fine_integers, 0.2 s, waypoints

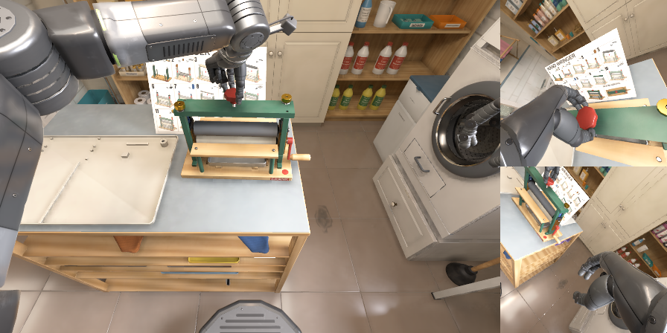R 336 -398 1161, 0 0 -100, 94 34 0, 33, tips 15 23 125, 24 70 126, 6 71 126, -10 40 66, -21 39 60. L 585 40 1113, 0 0 -100, -89 -45 0, 43, tips 15 -17 124, 24 -75 125, 6 -74 125, -10 -42 56, -22 -41 51. Base. Head 0 50. Camera 72 -3 1438, 64 0 -77, 0 -100 0
33606,-39836,116115,-17985,-25725,-9,3274,1512,2285,12470,2407,7038,12559,626,7080,12575,-1011,4026,6623,-2122,3897,5956,58474,4019,111261,-26731,16493,-38,4264,1513,-1685,12410,2380,-7454,12523,564,-7445,12491,-990,-4201,5611,-2170,-4104,5096,0,0,0,-6,8733

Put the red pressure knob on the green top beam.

33589,-39881,116101,-17992,-25868,-11,3313,1524,2195,12471,2405,7041,12557,718,7055,12569,-1015,4032,6595,-2152,3991,5823,58483,4014,111308,-26731,16492,-41,2768,1610,-3660,11973,2260,-6313,12323,546,-6401,12210,-947,-4086,5706,-2097,-4024,5162,-7,-5,2,37,8627
